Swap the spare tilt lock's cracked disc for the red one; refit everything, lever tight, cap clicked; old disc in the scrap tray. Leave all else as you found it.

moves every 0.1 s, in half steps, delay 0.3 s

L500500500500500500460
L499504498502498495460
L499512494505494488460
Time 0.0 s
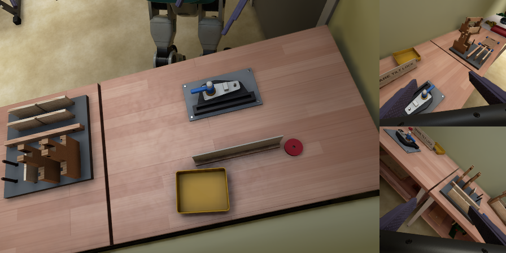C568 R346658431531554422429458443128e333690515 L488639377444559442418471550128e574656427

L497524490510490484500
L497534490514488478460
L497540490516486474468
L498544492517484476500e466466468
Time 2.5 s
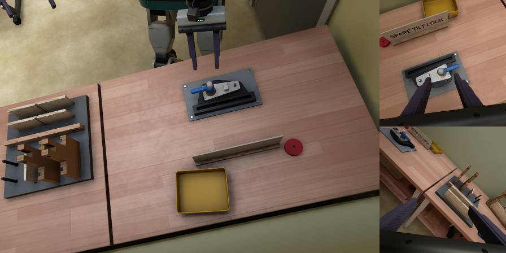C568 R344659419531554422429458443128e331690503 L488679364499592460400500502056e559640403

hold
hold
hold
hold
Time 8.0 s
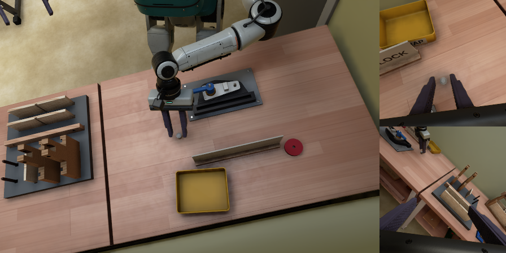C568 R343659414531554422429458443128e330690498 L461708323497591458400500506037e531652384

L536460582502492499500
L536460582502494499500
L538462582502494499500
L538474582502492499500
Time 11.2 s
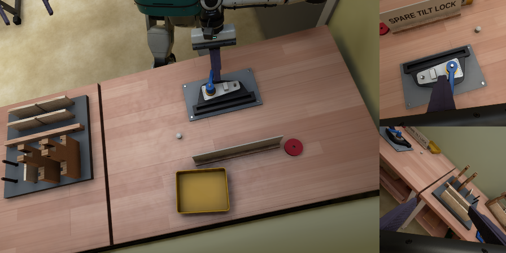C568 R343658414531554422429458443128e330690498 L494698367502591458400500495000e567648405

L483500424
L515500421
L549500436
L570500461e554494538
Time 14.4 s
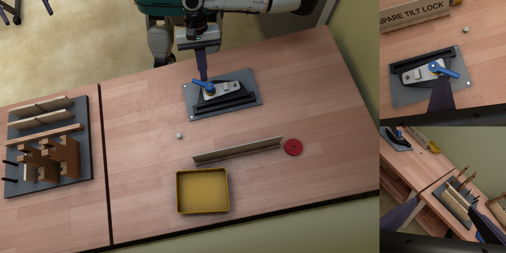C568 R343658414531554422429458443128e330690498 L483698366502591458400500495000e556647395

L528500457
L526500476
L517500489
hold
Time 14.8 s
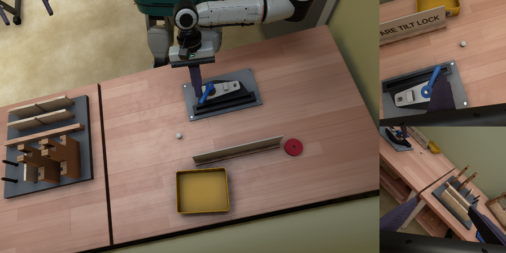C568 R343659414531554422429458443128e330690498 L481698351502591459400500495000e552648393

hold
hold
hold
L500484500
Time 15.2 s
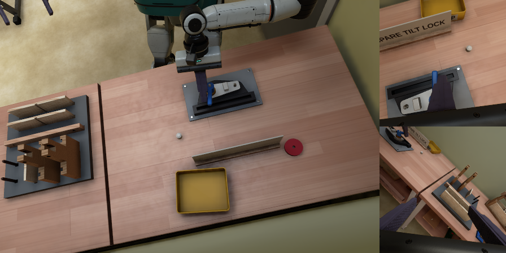C568 R343658414531554422429458443128e330690498 L485698348502591458400500495000e555648395

L500466500
L501444502
L504434507497500499540
L509450518493500499540
L514480529490500498540
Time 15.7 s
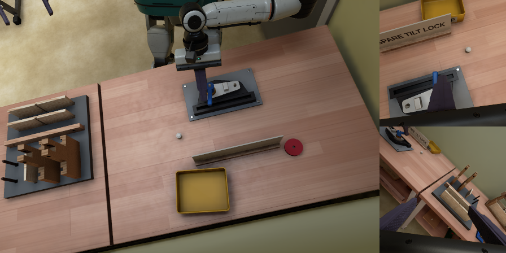C568 R343658414531554422429458443128e330690498 L485695348502591458400500495000e555647395

L519514539487500500540
L522540545485500501532e537516529
L516554532491500500500e529520522
L507554514497500499500e513520509
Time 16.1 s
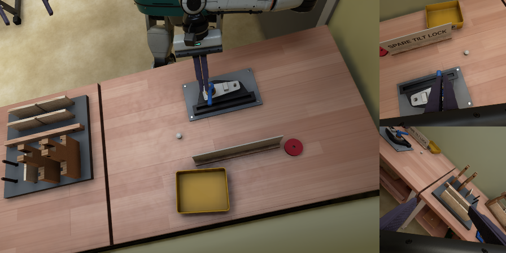C568 R343658414531554422429458443128e330690498 L486685352502589454400500495015e557643396

L502544504
L501526502
L500512500
hold
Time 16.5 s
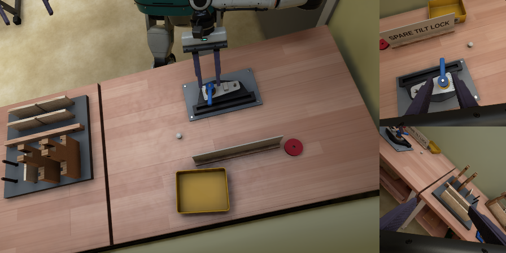C568 R343659414531554422429458443128e330690498 L490695358502585447400500495047e562647400

L500500500
L500500500500502500460
L500500500500500500460
L500500500500500500460
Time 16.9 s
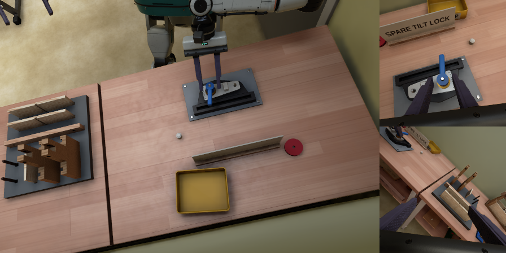C568 R343658414531554422429458443128e330690498 L490699358503585447400500495047e563649401

hold
L500500500500500500472
hold
L500498500
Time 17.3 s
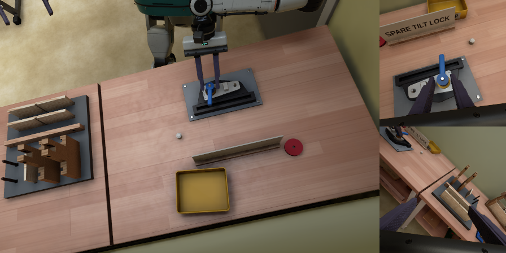C568 R343658414531554422429458443128e330690498 L490699358502585447400500496028e563649401

L500494500
L500492500
L500494500
hold
hold
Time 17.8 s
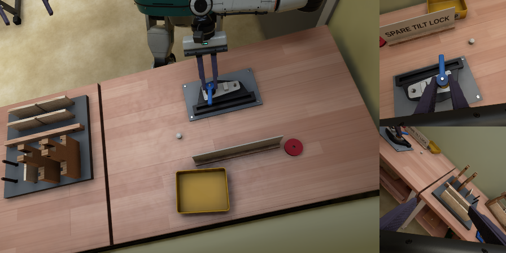C568 R343658414531554422429458443128e330690498 L490698359502585447400500496027e563649401

hold
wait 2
L500484500
L500466500
L498452501
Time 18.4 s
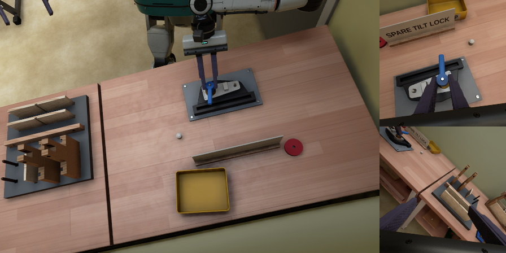C568 R343658414531554422429458443128e330690498 L490697359502585447400500496027e563648401

L496450500
L478468495504500500500
L454494489508502498500
L434518484513502498500
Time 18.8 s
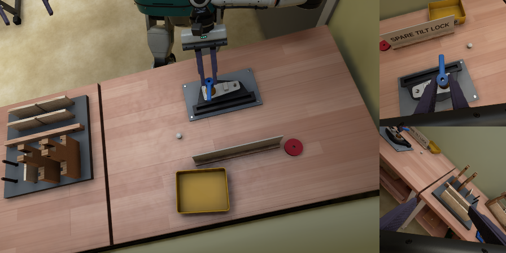C568 R343658414531554422429458443128e330690498 L489690359502585447400500496027e562646400

L422534483515502499500e426502454
L415542482518502500500
L415542482516504501500
L416548483516504501500
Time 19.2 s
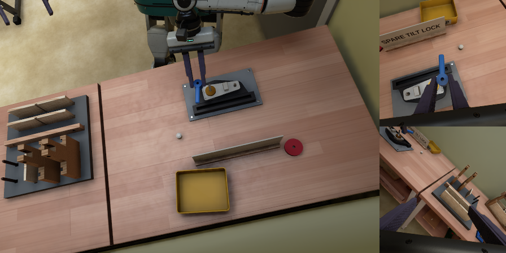C568 R343658414531554422429458443128e330690498 L479690356503589454400501496027e552644393

L422552483514502502500
L440558487512502501500
L460560491507502501500
L480548496
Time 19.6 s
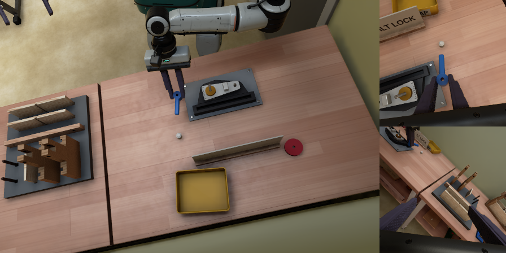C568 R343658414531554422429458443128e330690498 L460700352502594467400502499027e535646385

L495530498500500500520
L500512500
hold
hold
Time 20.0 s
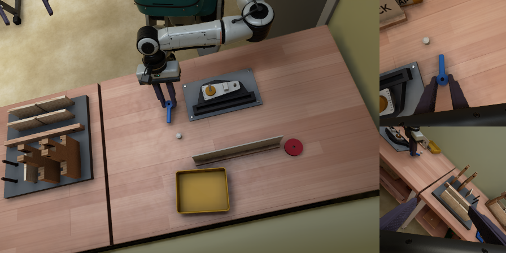C568 R343658414531554422429458443128e330690498 L453711351502596471400502499027e525652382

hold
hold
hold
hold
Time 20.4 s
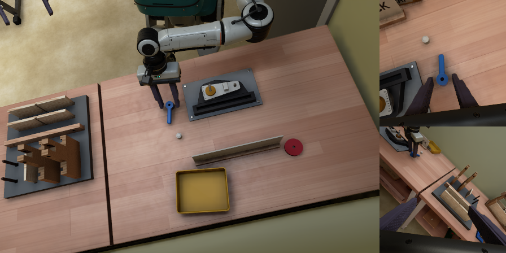C568 R343658414531554422429458443128e330690498 L453712351502596471400502499047e525653382

L500482500
L503464501
L510446502498500501500
L522440505498500501506
L546440508496498502500
L573444513494498501500
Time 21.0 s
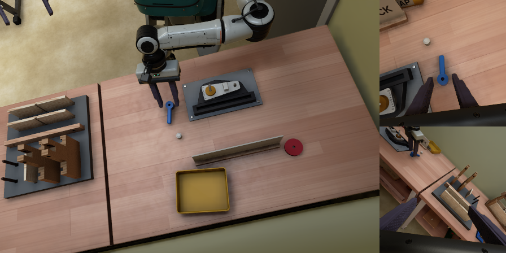C568 R343658414531554422429458443128e330690498 L453708351502596471400502499047e525651382

L586446516493498499500
L588452517493496499500
L588462517494496501500
L588476517494496501500
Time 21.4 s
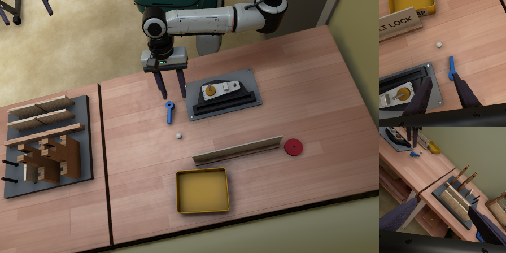C568 R343659414531554422429458443128e330690498 L463695352501595468400501498053e535646385

L576510514494496501500e572502547
L554544509496498500500
L529566506
L512574501
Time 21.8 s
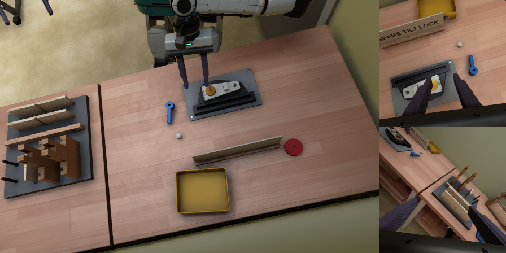C568 R343658414531554422429458443128e330690498 L482686356501593462400500496053e553643393

L503558501
L500534500
L500514500
hold
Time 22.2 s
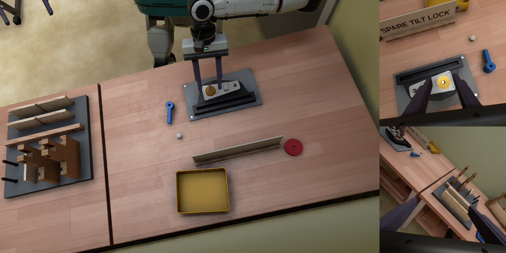C568 R343658414531554422429458443128e330690498 L490699357502592460400500495053e561648400

hold
L500500500500500500460
L500500500500500500460
L500500500500500500460
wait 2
L500500500500500500465
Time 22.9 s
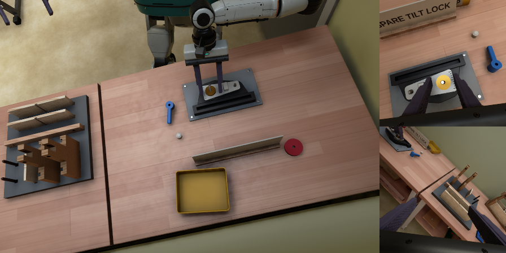C568 R343658414531554422429458443128e330690498 L490703357502592460400500495053e562650400

hold
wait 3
L500482500
L500462500
L500446500
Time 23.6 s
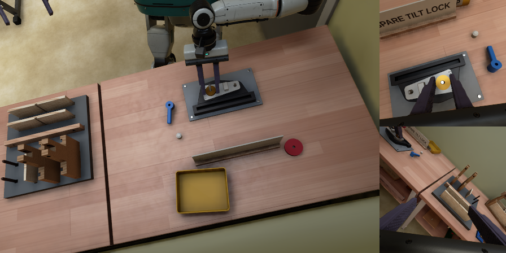C568 R343658414531554422429458443128e330690498 L490703357502592460400500495035e562650400

L498438501
L495436503
L485442505500498500500
L462468514500496500500
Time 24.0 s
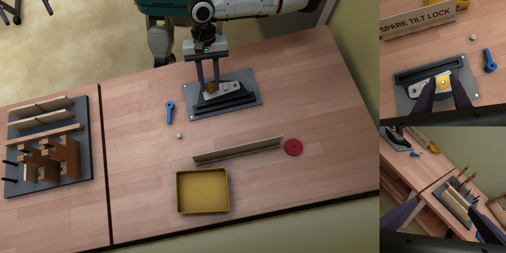C568 R343658414531554422429458443128e330690498 L490696357502592460400500495035e561648399

L439498521499496498500e447474464
L426524526499494498500e437470462
L420542528500494500500
L419554531501494502500
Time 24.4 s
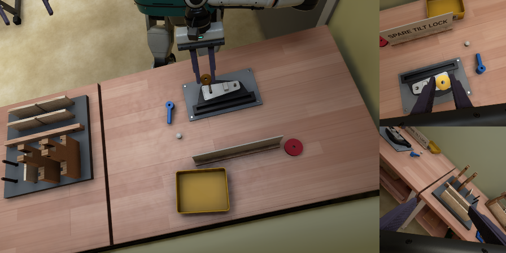C568 R343658414531554422429458443128e330690498 L486685359502592461400499494035e556643396

L418558532501494502500
L417558530499494503500e416522470
L420558528499496503500e416502479
L434562524501496502500e430504485
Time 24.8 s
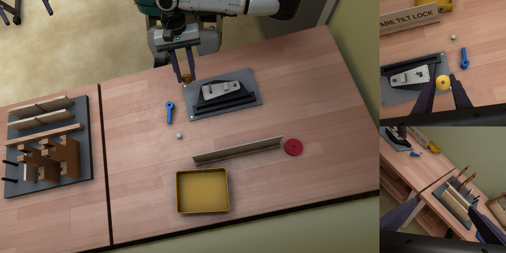C568 R343659414531554422429458443128e330690498 L469693365505592460401501489035e540641387

L451560518e446518491
L474548511
L491532504500500500518
hold
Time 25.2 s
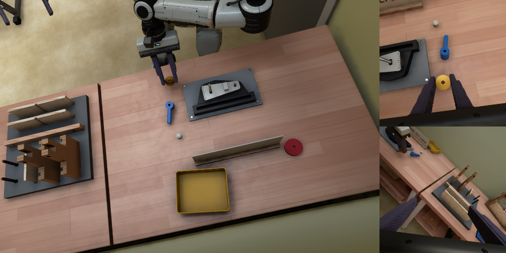C568 R343658414531554422429458443128e330690498 L452706371506592460401500485035e522643382

L500504500
hold
hold
hold
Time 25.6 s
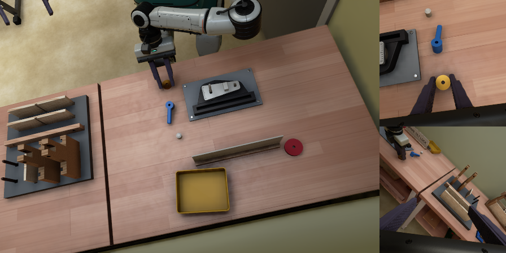C568 R343658414531554422429458443128e330690498 L449714372506592461401500484035e518647381

hold
hold
L502480499
L508456498500500500474
L530436494
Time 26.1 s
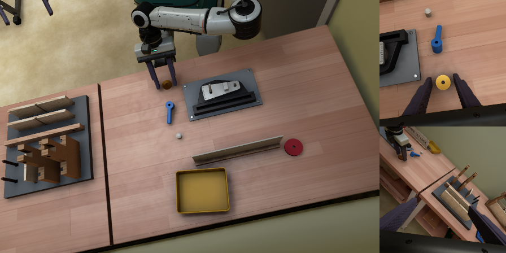C568 R343658414531554422429458443128e330690498 L449714372506592461401500485053e518647381

L556428488500498500500
L579434483498498501500
L591446482497498499500
L597458479499498498500
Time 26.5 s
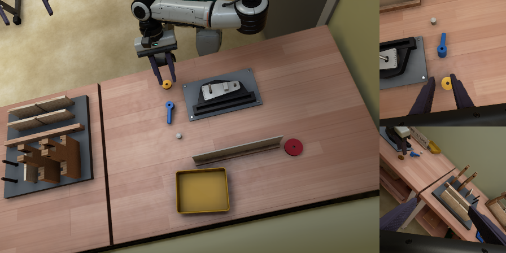C568 R343659414531554422429458443128e330690498 L453704371506592461401500484028e521643382

L601464479499498498500
L603470478499498498500
L605478477499496498500
L602498476e588508566
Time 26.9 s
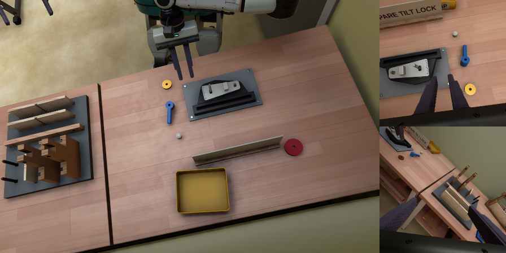C568 R343659414531554422429458443128e330690498 L473692367506591460401499483027e541638388

L593522481499498498500
L567550487
L537568493
L514558497
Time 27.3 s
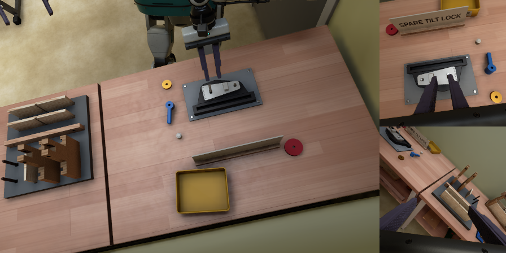C568 R343658414531554422429458443128e330690498 L496690362507591459402499482027e562639401

L504536498
L498516501
L498504501
hold
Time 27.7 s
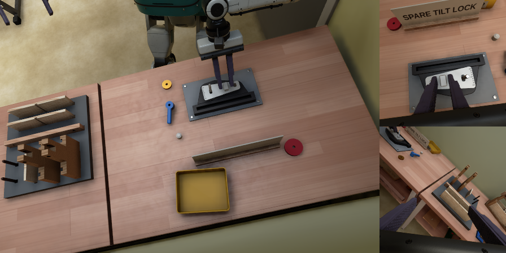C568 R343658414531554422429458443128e330690498 L503702361508591459402500481027e570645408

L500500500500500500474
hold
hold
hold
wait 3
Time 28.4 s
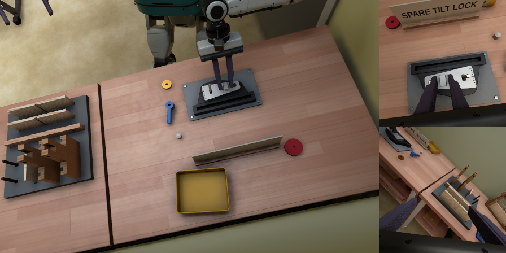C568 R343658414531554422429458443128e330690498 L503703361508591459402500481027e570645408

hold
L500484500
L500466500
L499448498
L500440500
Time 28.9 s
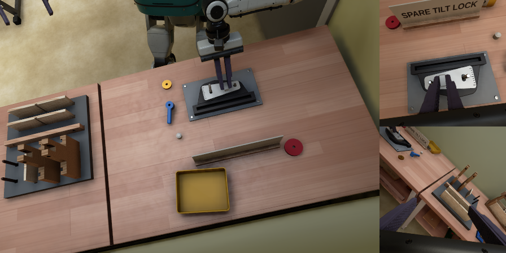C568 R343658414531554422429458443128e330690498 L503703361508591459402500481015e570645408

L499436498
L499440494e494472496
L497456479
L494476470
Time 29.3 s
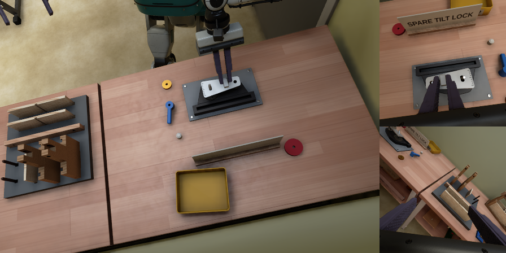C568 R343658414531554422429458443128e330690498 L503691361508591459402500481016e570642408

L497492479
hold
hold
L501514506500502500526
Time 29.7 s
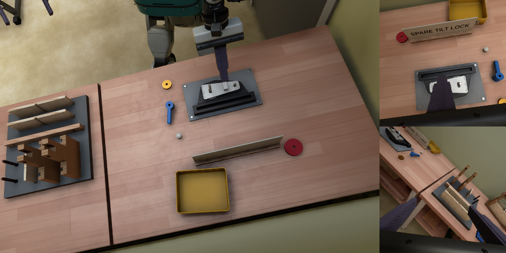C568 R343659414531554422429458443128e330690498 L502683356508591459402500481000e567638406

L502528513
L502538517500502500500
L502542517500502500500
L503542514500502500500
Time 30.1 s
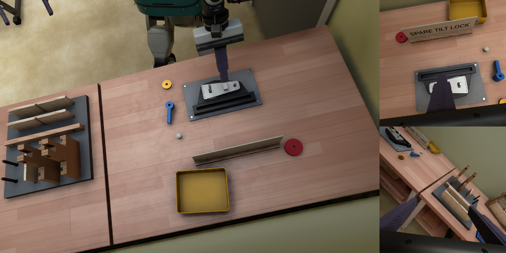C568 R343658414531554422429458443128e330690498 L502685357507591459402500482000e567638406

L502542513500502500500
L501542506
L499540503500502500500
L498534501
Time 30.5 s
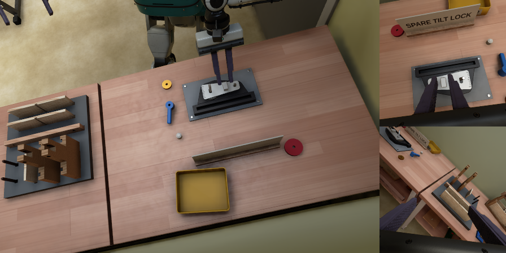C568 R343658414531554422429458443128e330690498 L502694361507591459401500483026e569642408

L501526502
L500514500
hold
L500500500
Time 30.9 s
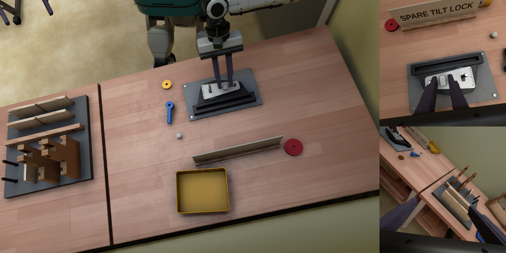C568 R343658414531554422429458443128e330690498 L502702361507591459401500484026e570645409

L500500500500500500474
hold
hold
hold
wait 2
